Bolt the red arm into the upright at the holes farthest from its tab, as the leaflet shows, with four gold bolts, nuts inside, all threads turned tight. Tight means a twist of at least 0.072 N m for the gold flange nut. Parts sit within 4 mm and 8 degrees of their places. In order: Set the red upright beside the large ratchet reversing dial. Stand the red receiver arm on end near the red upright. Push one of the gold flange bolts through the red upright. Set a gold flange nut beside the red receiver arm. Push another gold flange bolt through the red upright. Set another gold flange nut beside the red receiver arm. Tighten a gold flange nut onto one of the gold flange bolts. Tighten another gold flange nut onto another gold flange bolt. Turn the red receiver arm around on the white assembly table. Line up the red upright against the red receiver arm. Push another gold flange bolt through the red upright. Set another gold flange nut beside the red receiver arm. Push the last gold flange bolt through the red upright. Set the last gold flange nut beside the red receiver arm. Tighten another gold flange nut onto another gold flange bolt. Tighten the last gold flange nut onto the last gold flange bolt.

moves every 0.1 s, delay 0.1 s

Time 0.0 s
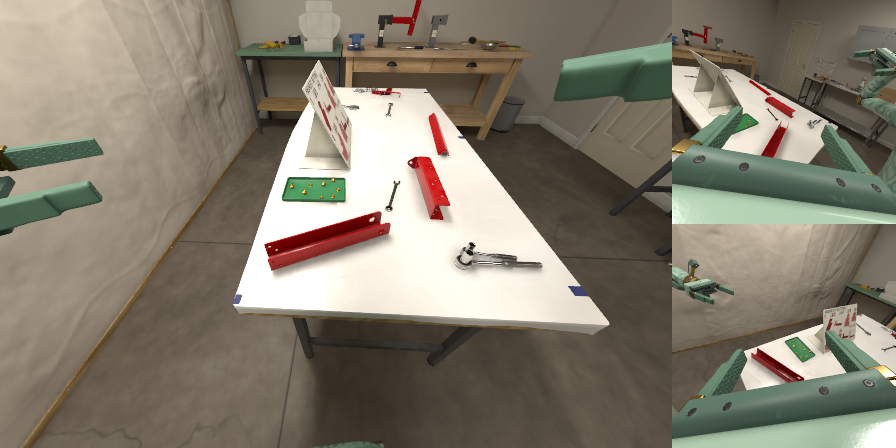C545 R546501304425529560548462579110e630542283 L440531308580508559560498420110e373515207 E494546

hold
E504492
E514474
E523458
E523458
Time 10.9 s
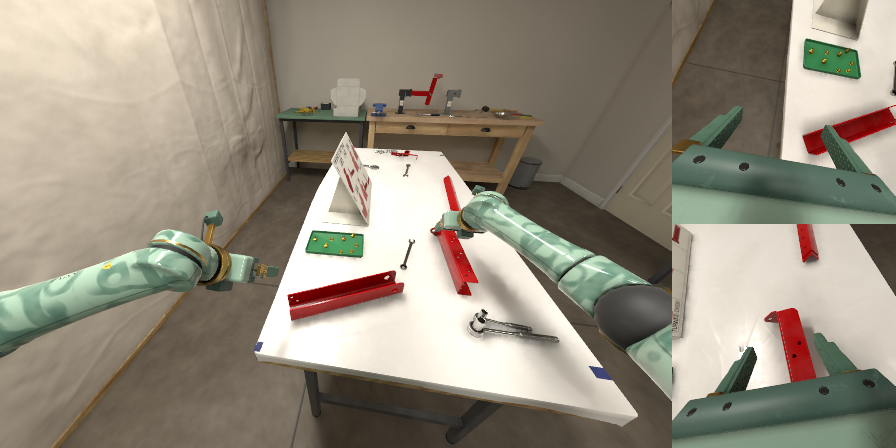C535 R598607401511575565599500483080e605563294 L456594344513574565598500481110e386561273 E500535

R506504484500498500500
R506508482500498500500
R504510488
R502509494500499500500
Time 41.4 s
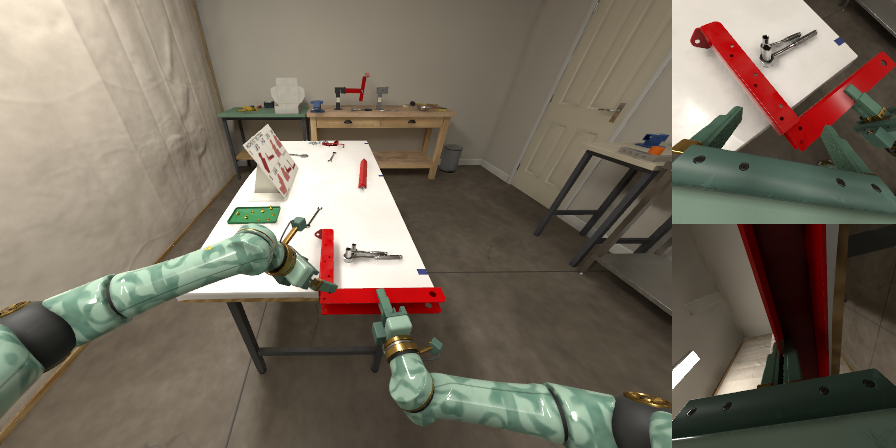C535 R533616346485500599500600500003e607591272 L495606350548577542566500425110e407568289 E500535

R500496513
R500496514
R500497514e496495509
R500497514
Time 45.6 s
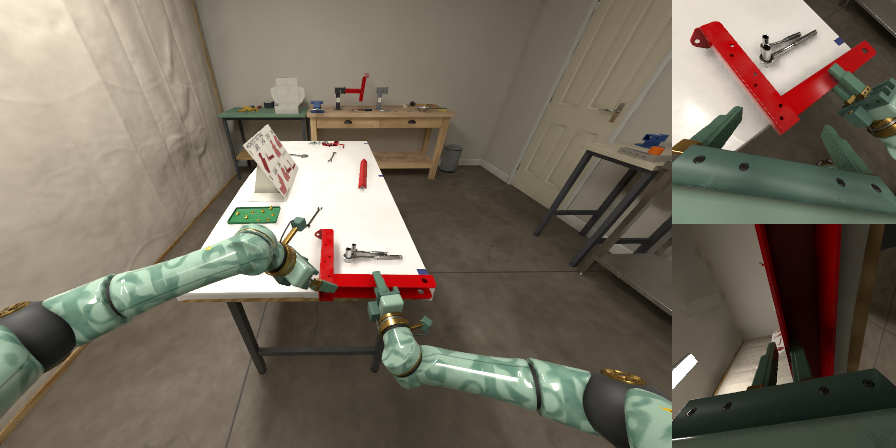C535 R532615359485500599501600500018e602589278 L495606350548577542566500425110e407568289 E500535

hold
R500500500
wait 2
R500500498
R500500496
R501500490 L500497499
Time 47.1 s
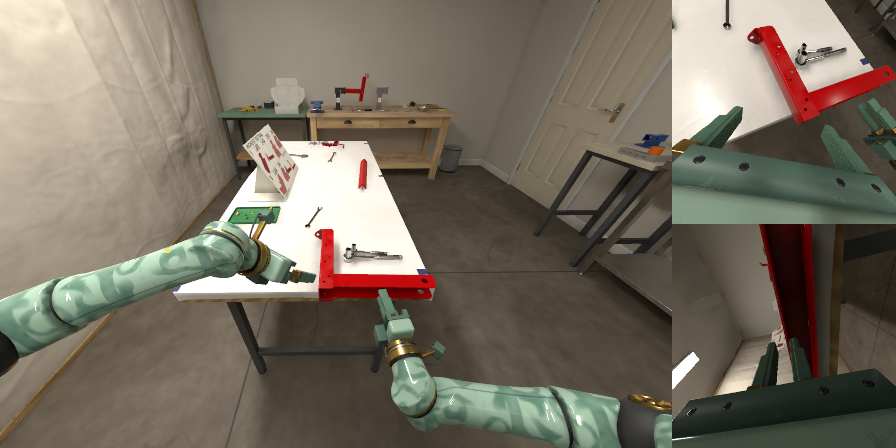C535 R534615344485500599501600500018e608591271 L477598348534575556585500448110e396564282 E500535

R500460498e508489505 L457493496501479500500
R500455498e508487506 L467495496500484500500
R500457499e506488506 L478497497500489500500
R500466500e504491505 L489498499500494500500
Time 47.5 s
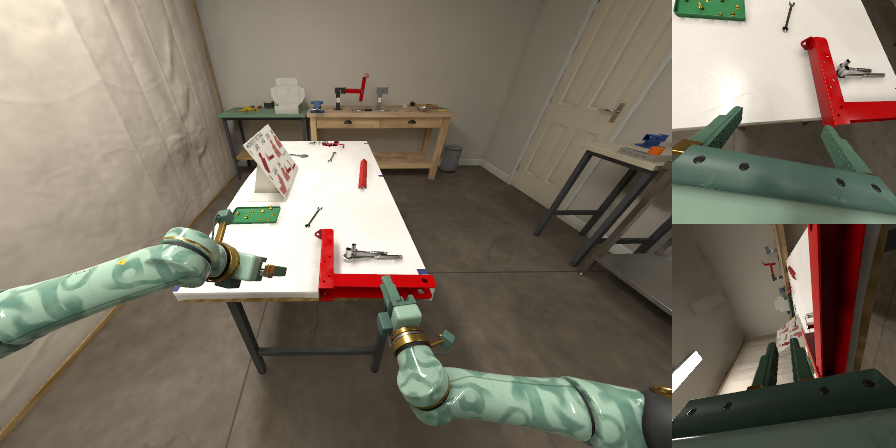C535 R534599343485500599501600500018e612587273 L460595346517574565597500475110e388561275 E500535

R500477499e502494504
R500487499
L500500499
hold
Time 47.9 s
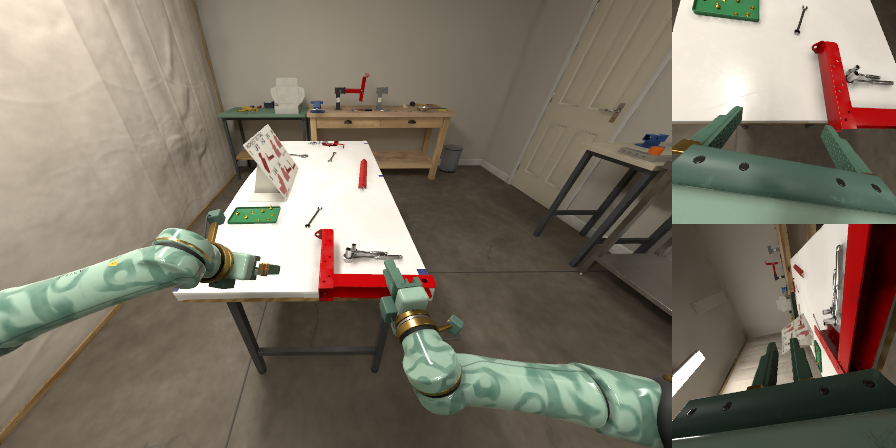C535 R535588342485500599501600500018e613584275 L457595346514574565598499480110e387561274 E500535

hold
hold
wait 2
L501500500
hold
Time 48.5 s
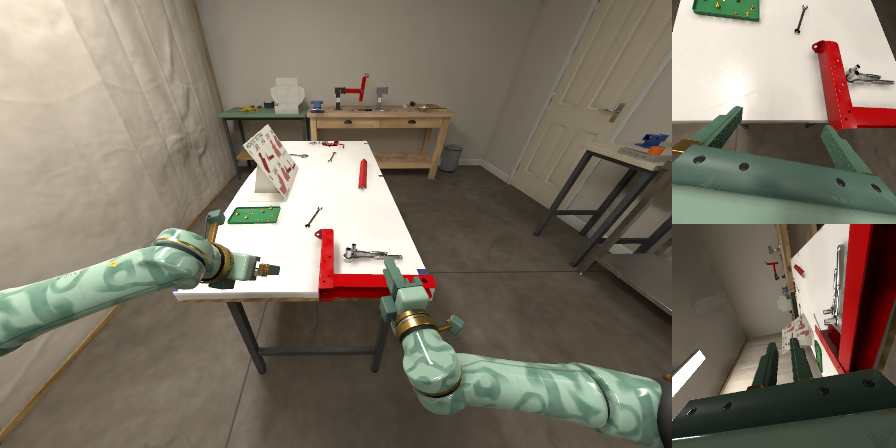C535 R535588342485500599501600500018e613584275 L457595346514574565598500480110e387561274 E500535

L500499500
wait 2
R500500500
R502501501499501497500
R505502504498501493500
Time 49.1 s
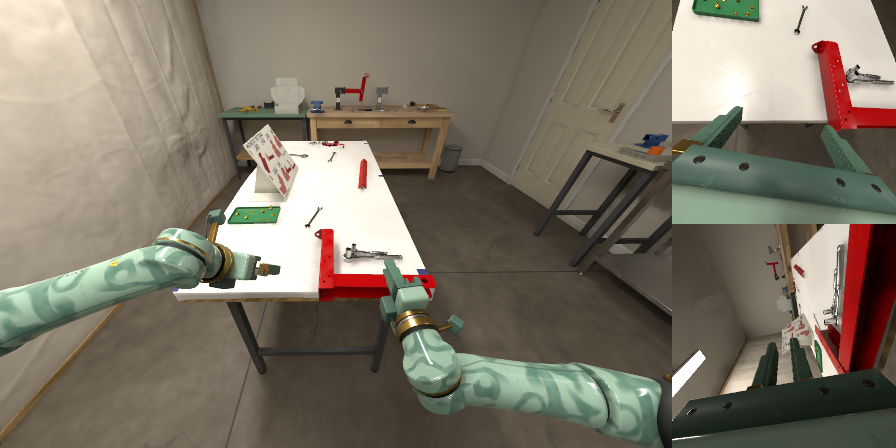C535 R535589343485500599501600500018e613584275 L457595346514574565598500480110e387561274 E500535

R507504507496501488500
R510507509494502483500e503495501
R513508510492501479500e504494500
R515508510490500476500e506491502
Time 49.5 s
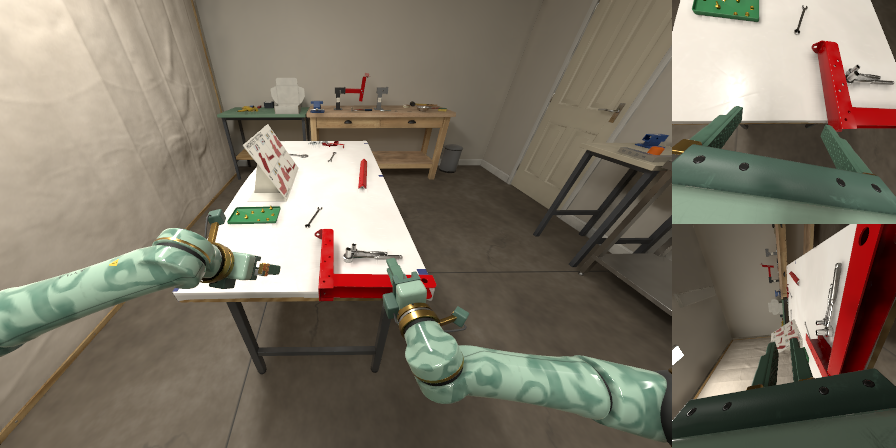C535 R537591346488508599519598494018e614582275 L457595346514574565598500480110e387561274 E500535

R516509510489499473500e507489503
R517509510487496471500e507487503
R518508508486494470500e508486502
R517507505485491471500e508486502
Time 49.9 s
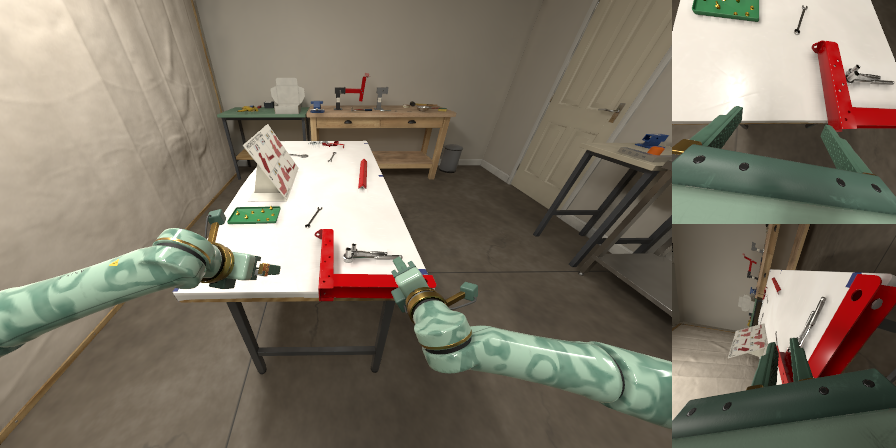C535 R544595350493528596556580481018e617577276 L457595346514574565598500480110e387561274 E500535

R515505502485488471500e508485502
R513503500485486472500e508485502
R512501497486484475500e508485500
R509499495487483478500e507486500
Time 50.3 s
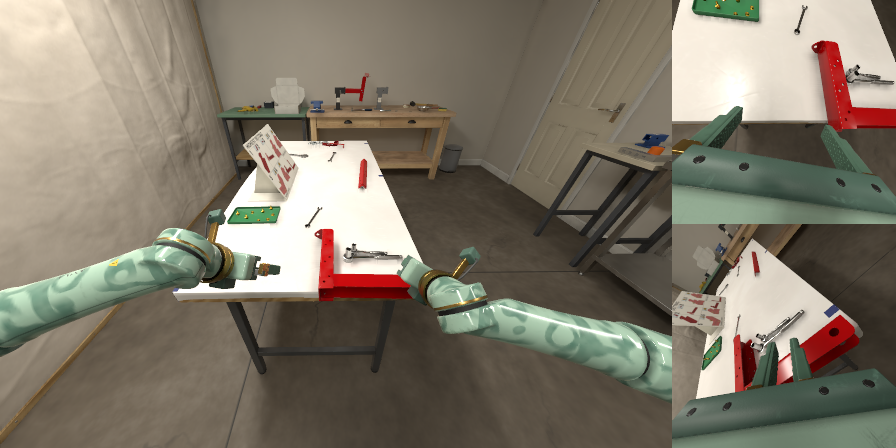C535 R551598352495551586588543480018e621570277 L457595346514574565598500480110e387561274 E500535

R506497494488482481500e506487500
R504496493489482484500e506488499
R503495493492483487500e505490499
R502495494494485490500e505492499
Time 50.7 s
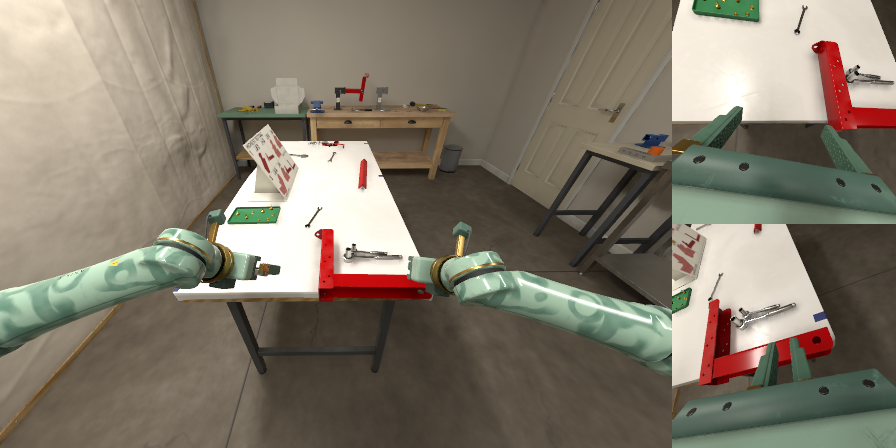C535 R554597350491567574599512502018e624565277 L457595346514574565598500480110e387561274 E500535

R501495495495488493500e503493500
R500496496496491495500e502495500
R500497497498495497500
R500499498
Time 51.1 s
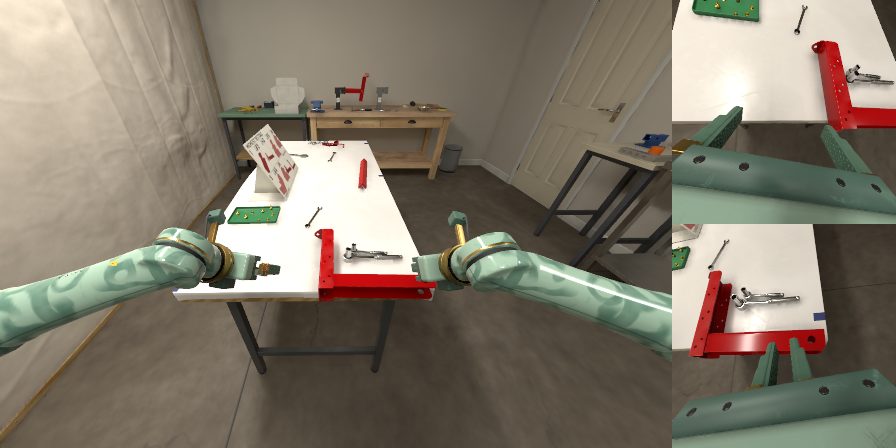C535 R555595347486574566598501520018e625561277 L457595346514574565598500480110e387561274 E500535

hold
hold
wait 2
B502501501
B504502501
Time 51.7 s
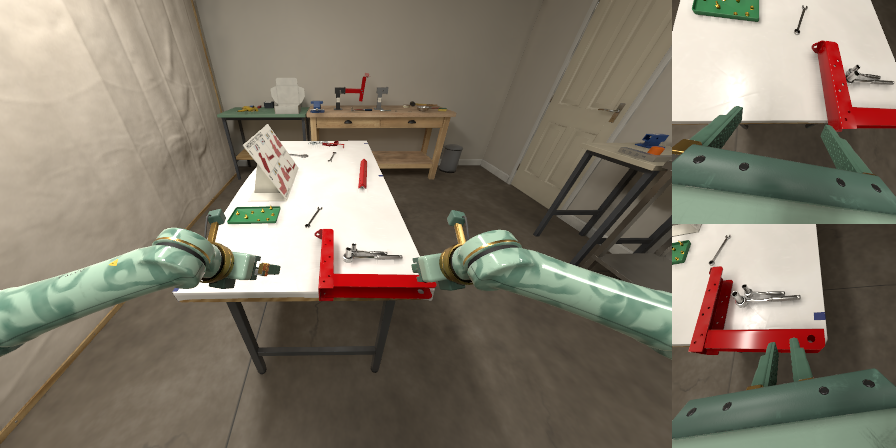C535 R555595347486574565598500522018e626561277 L457595346514574565598500480110e387561274 E500535

B506504502
B508505503
B510506504
B512508504
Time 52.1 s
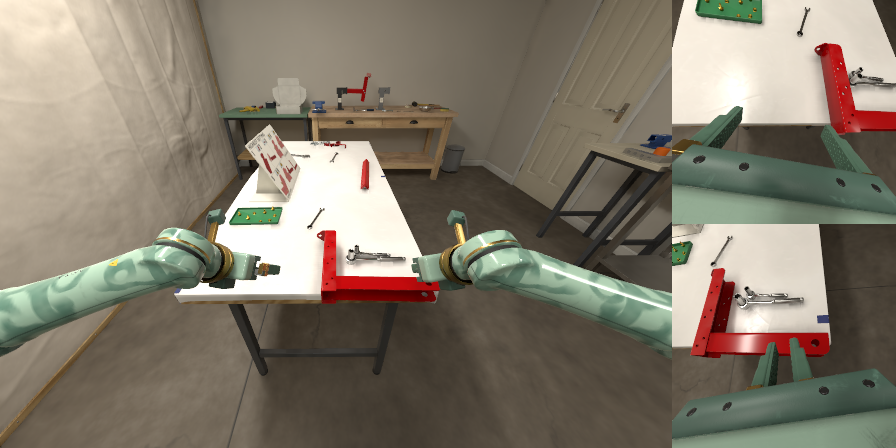C535 R555595347486574566598500522018e626561277 L457595346514574565598500480110e387561274 E500535

B514509505
B516510506
B518510506
B520511506
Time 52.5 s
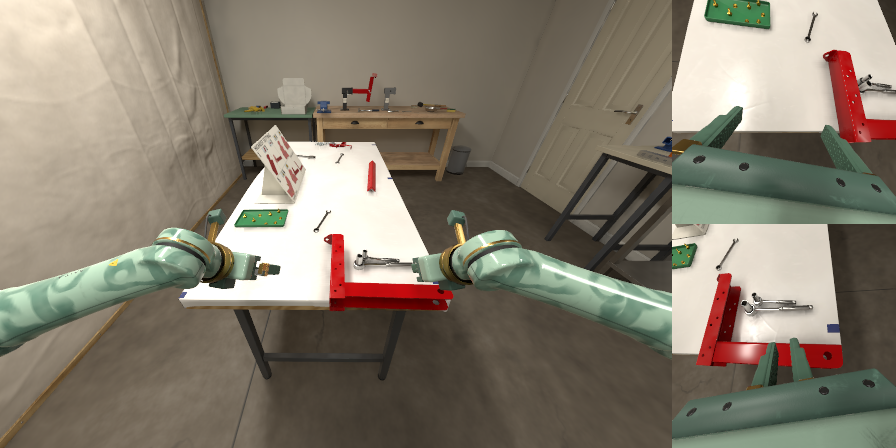C535 R555595347486574566598500521018e626561277 L457595346514574565598500480110e387561274 E500535

L500500500 B521513507
B522514508
B523514509
B524515509
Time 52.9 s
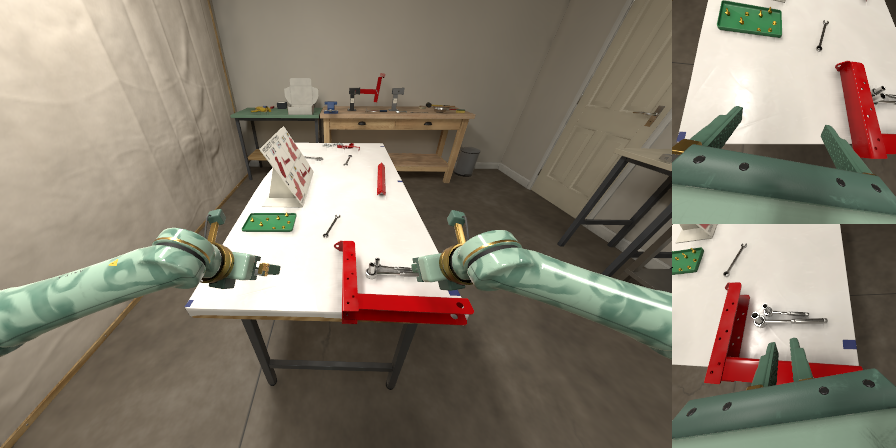C535 R555595347486574566598500522018e626561277 L457595346514574565598500480110e387561274 E500535

B525515508
B526515509
B526516509
B526517509
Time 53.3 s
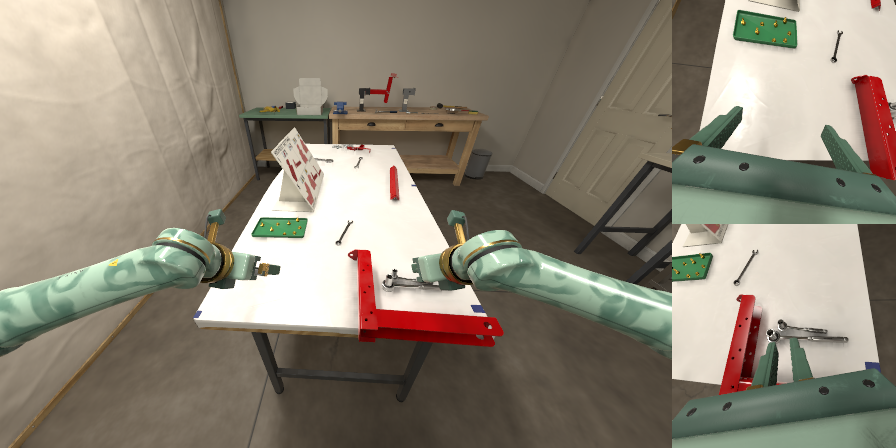C535 R555595347486574566598500521018e625561277 L457595346514574565598500480110e387561274 E500535

B527517510
B527516510
B526516509
B526516509
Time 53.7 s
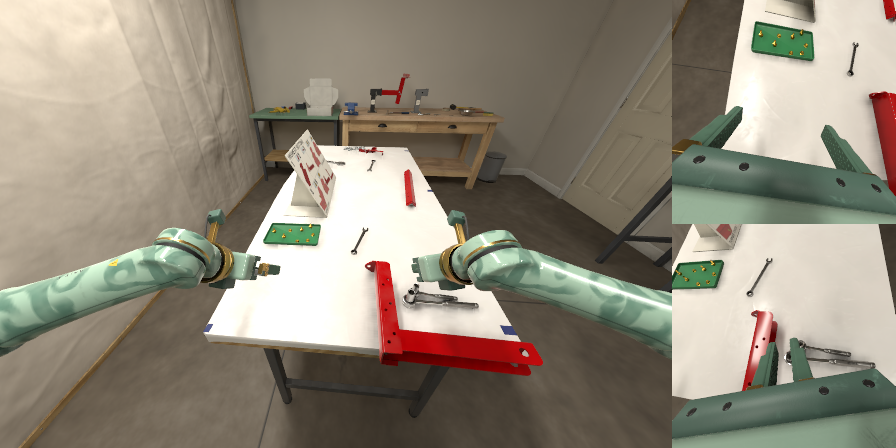C535 R555595347486574565598500521018e626561276 L457595346514574565598500480110e387561274 E500535

B526516509
B525515508
B523514508
B522513508
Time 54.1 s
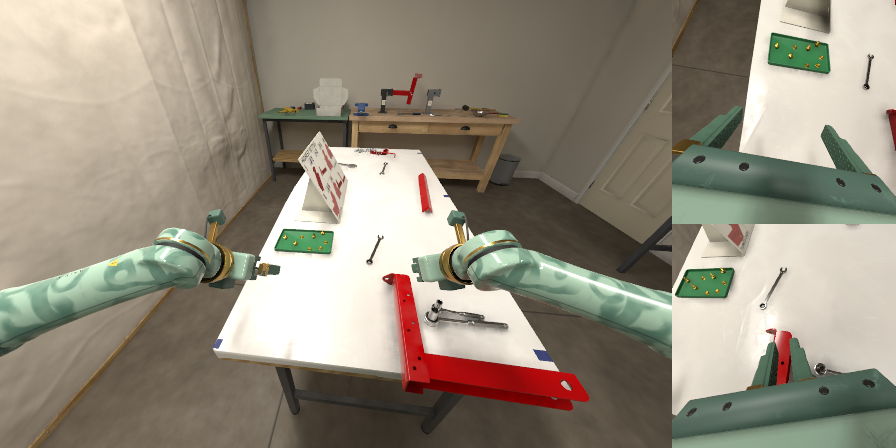C535 R555595347486574565598500521018e626561276 L457595346514574565598499480110e387561274 E500535

B521513508
B520513507
B519511506
B517510506
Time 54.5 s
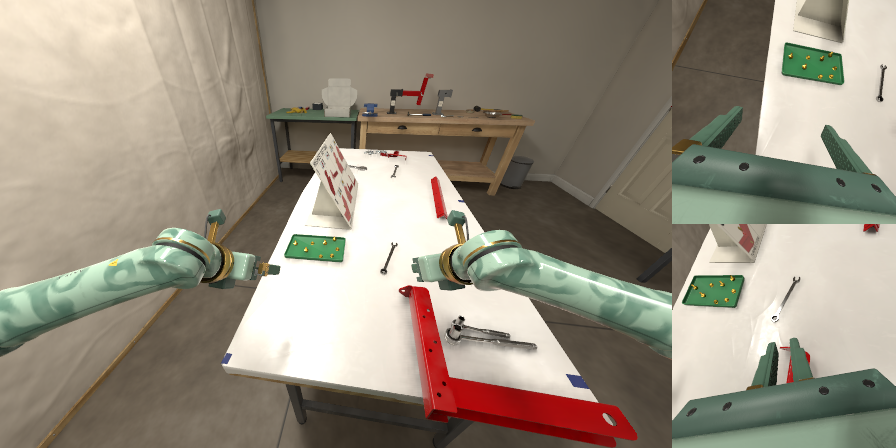C535 R555595347486574565598500521018e626561276 L457595346514574565598500480110e387561274 E500535

B515509505
B513508505
B511507504
B509506503
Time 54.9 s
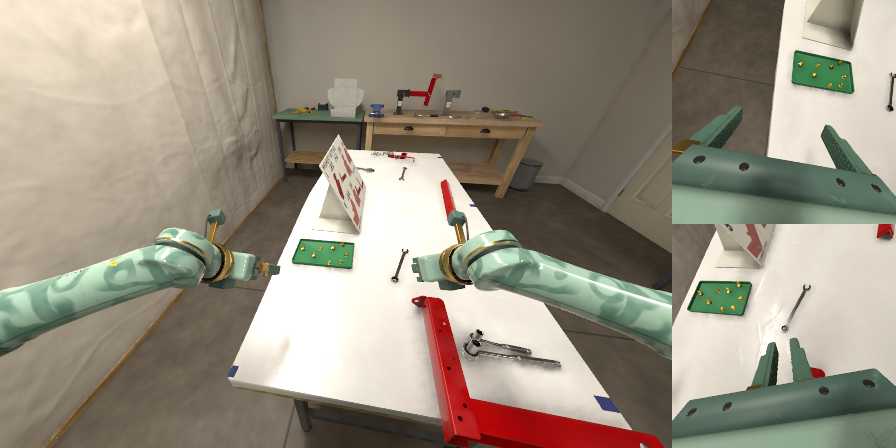C535 R555595347486574565598500521018e626561276 L457595346514574565598500480110e387561274 E500535

B507504503
B505503502
B503502501
hold
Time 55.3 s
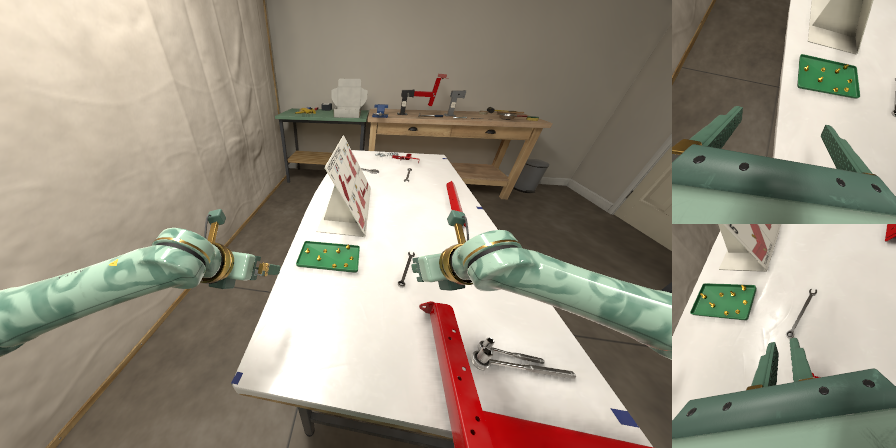C535 R555595347486574565598500521018e626561276 L457595346514574565598500480110e387561274 E500535

hold
hold
hold
R489498502501500500520
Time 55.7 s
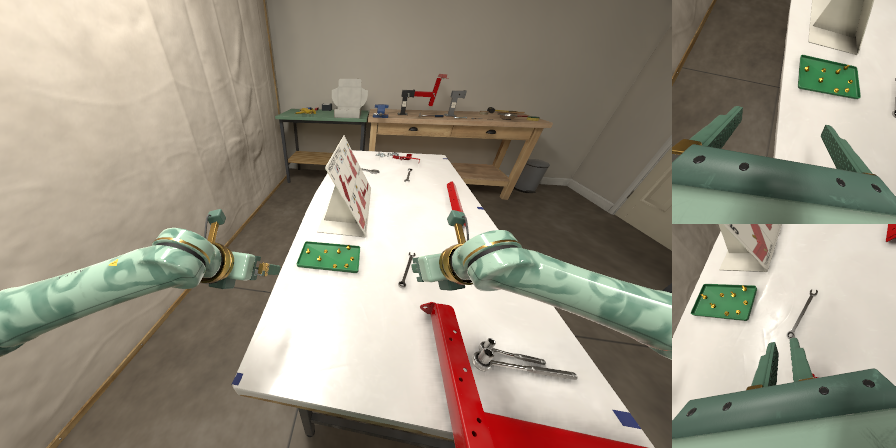C535 R555595347486574566598500521018e625561277 L457595346514574565598500480110e387561274 E500535

R476497505502501500500
R460495508503502500500
R448493511504502501500
R442492512505502501500
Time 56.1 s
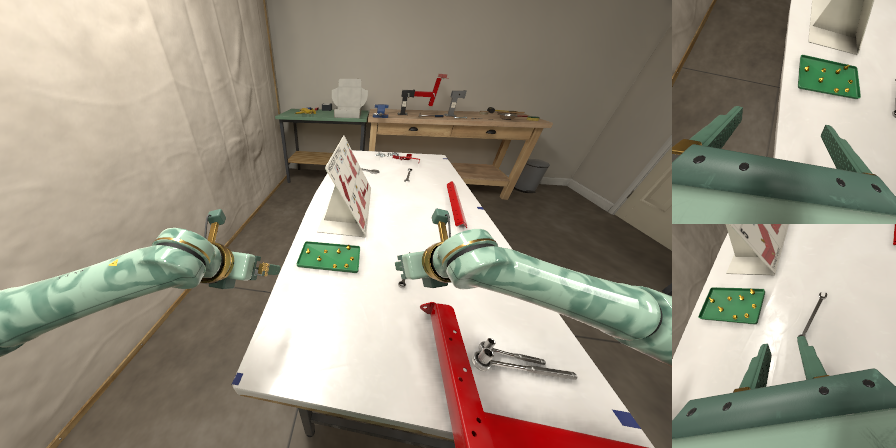C535 R544594349486573567598500520038e618564284 L457595346513574565598500480110e387561274 E500535

R441493512505502501500
R441492512505502501500
R444493511505502500500
R456494508504501500500
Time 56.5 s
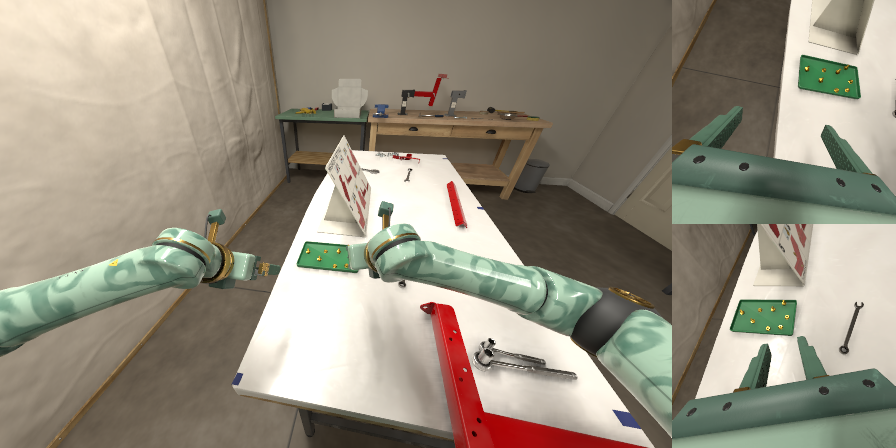C535 R519591354487568573599500517038e594567297 L457595346513574565598500480110e387561274 E500535

R470495505503500501500
R486497502502500501500
hold
hold
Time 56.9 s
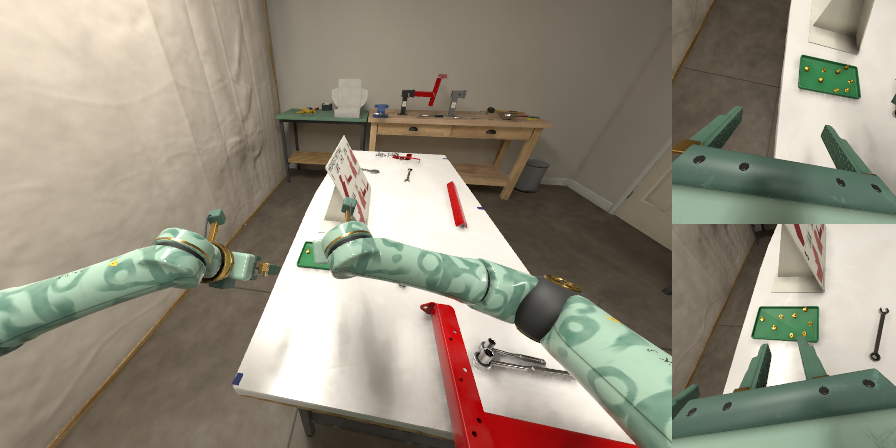C535 R505589357488565575599500516038e581567301 L457595346514574565598500480110e387561274 E500535

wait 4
R500499500
hold
R500499500
hold
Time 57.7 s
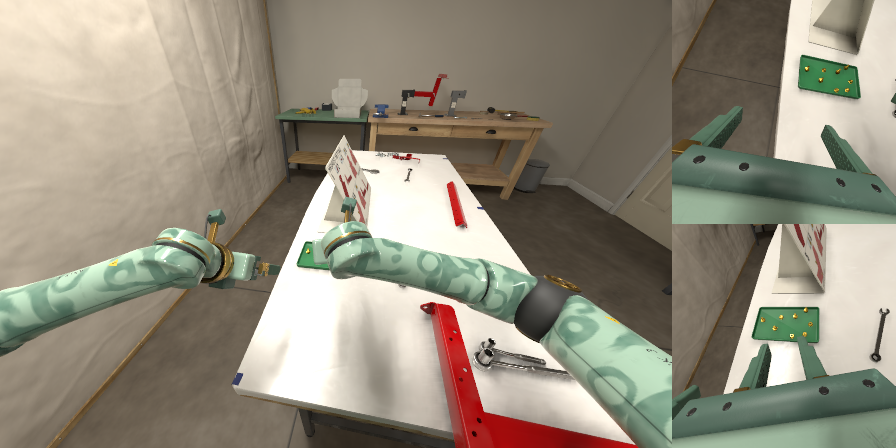C535 R505589357488564576599500516038e581567301 L457595346514574565598500480110e387561274 E500535

hold
R501506508
R502513519
R502522531500501500500
R503530540
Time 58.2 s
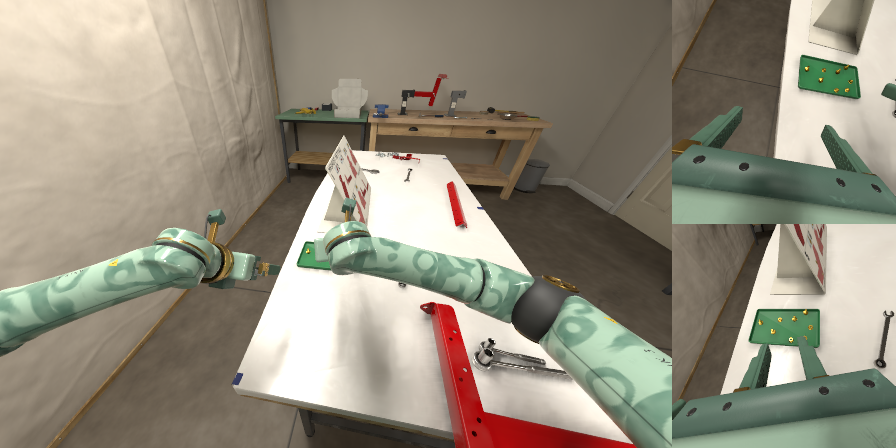C535 R505593363488564576599500515038e580567301 L457595346514574565598500480110e387561274 E500535

R503533545
R504533547501500500500
R504533546
R504531544
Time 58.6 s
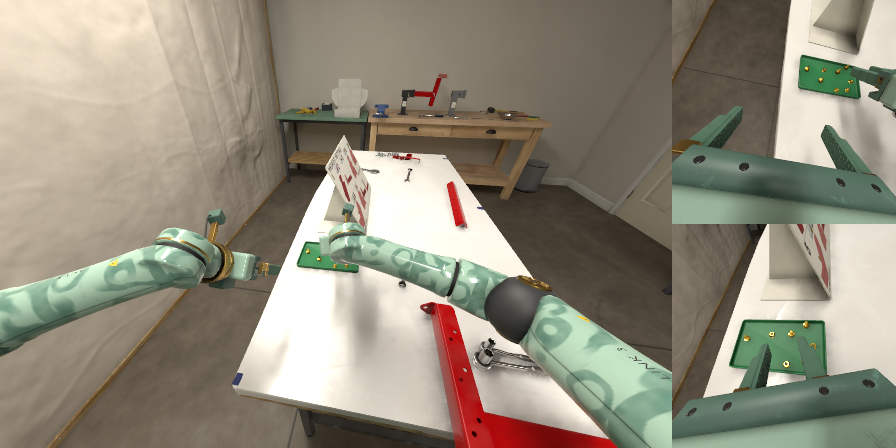C535 R506608384490565575599500514038e573568302 L457595346513574565598500480110e387561274 E500535

R503524534
R502515522
R501507510
R500501503501501500500
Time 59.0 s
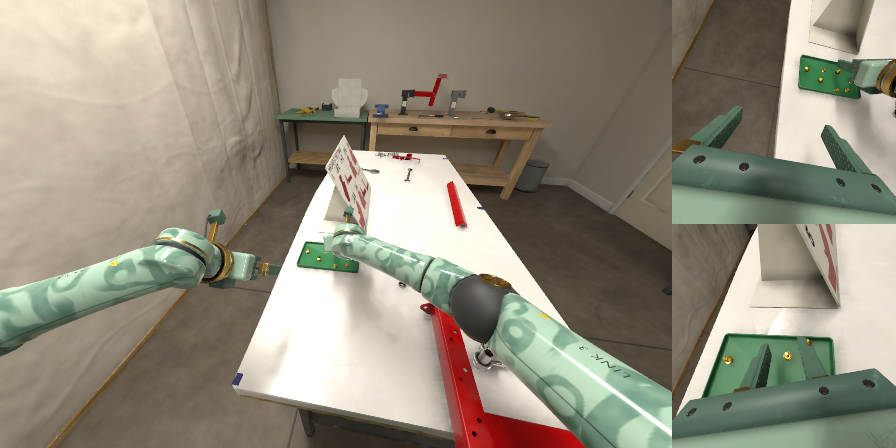C535 R507618397489565576599500514038e560567302 L457595346513574565598500480110e387561274 E500535

R500499500
hold
hold
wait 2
R500500500500500500481
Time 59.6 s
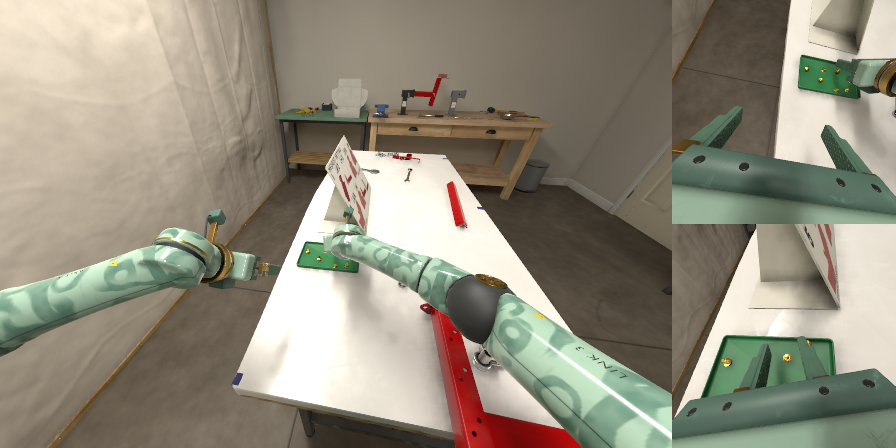C535 R507618397490564576599500513038e558567302 L457595346514574565598500480110e387561274 E500535

R500501501
R499502501500499501500
R499502501
R500503501
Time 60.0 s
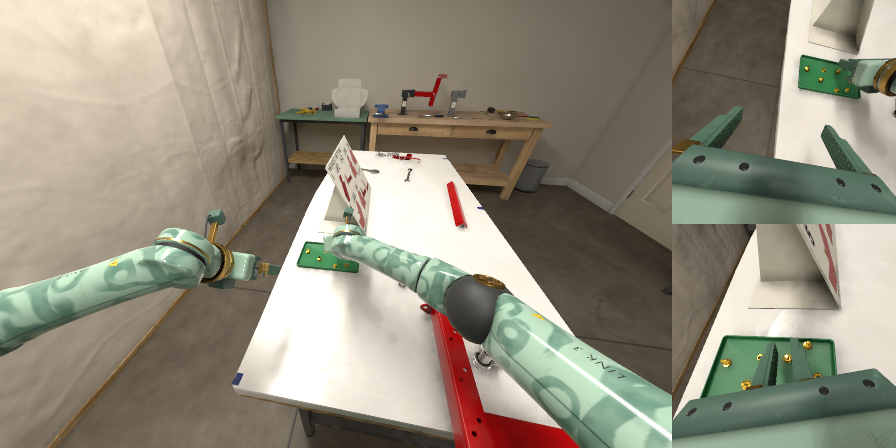C535 R506619398489564576599500514019e558567302 L457595346514574565598500480110e387561274 E500535

R500504500
R499507500
R500509500
R500508499
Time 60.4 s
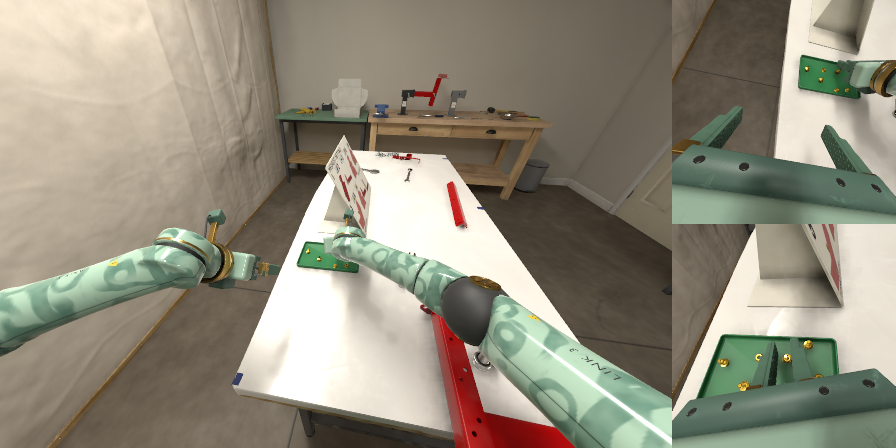C535 R506621398489564576599500514019e556568301 L457595346514574565598500480110e387561274 E500535

R500506499
R500503499
hold
hold
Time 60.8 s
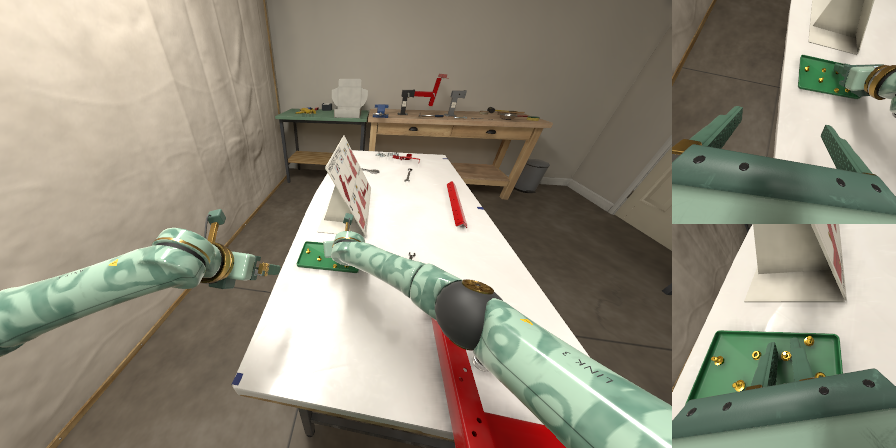C535 R506624398489564576599501514019e554569300 L457595346514574565598500480110e387561274 E500535

hold
R500500500
R500502500
R500502500
R500502500
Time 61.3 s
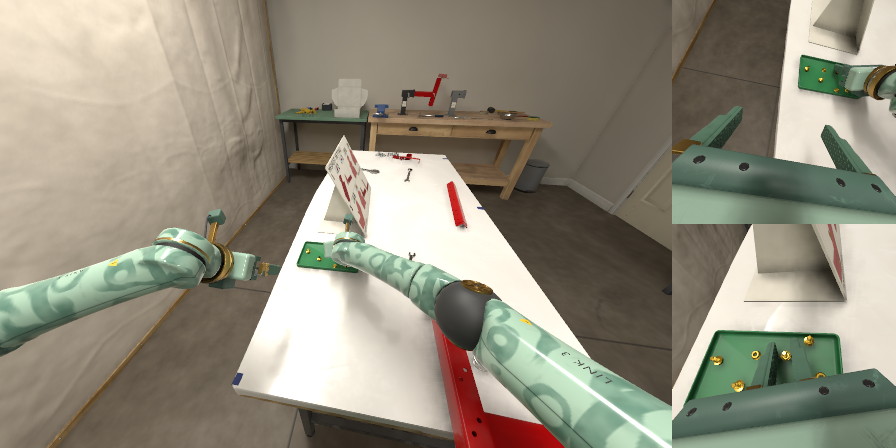C535 R506625398489564576599500514019e554569300 L457595346514574565598500480110e387561274 E500535

R500502499
R500502499
R501502500
R500502499
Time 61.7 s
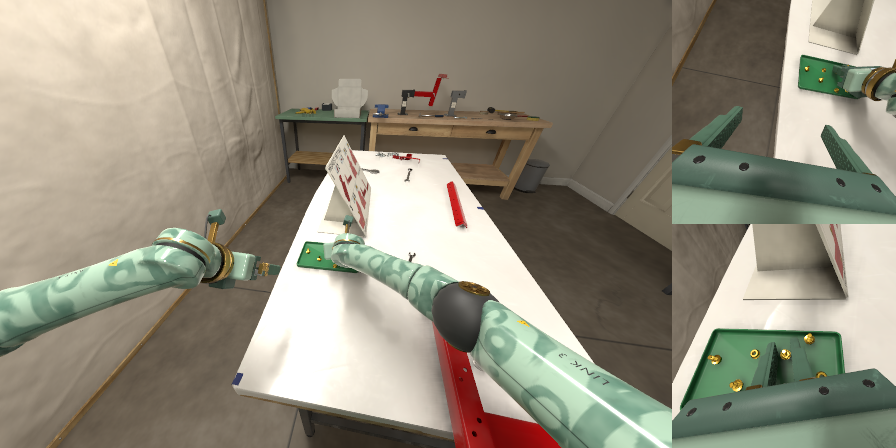C535 R506626398489564576599500514019e553570300 L457595346514574565598500480110e387561274 E500535

R500502499
hold
R500499499
hold
